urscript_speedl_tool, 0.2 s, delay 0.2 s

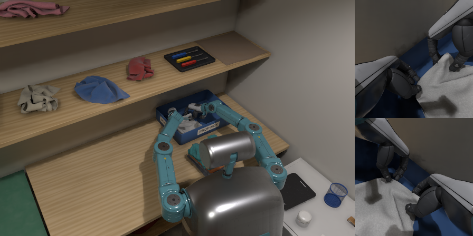R 120 1283 1510, -31 95 8, -66 -27 70, 15, tips 15 32 124, 21 63 126, 4 61 125. L 33 1281 1479, 9 94 32, 33 28 -90, 11, tips 14 -35 123, 22 -59 125, 4 -63 125. Base. Camera 1311, 3 65 76, 100 -4 0

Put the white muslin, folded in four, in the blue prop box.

speedl(in_tool([-0.002, 0.012, 0.000, 0.00, 0.00, 0.00]), a=5) # right
rq_move(183) # right
set_thumb([0.000, 0.000, 0.000]) # right
set_index([0.001, -0.005, 0.003]) # right
set_middle([0.000, -0.007, -0.003]) # right
speedl(in_tool([-0.004, -0.010, -0.001, 0.01, -0.01, -0.04]), a=5) # left
rq_move(193) # left
set_thumb([0.000, 0.000, 0.000]) # left
set_index([0.000, 0.000, 0.000]) # left
set_middle([0.000, 0.000, 0.000]) # left
set_base([0.000, 0.000, 0.00])
